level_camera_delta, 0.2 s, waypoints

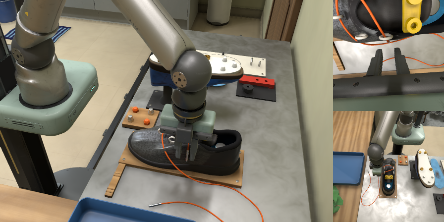R 50 549 509, 0 100 0, 97 0 -24, 22. Camera 649, 1 64 77, 100 -1 0

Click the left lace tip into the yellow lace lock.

R504510511500500500492
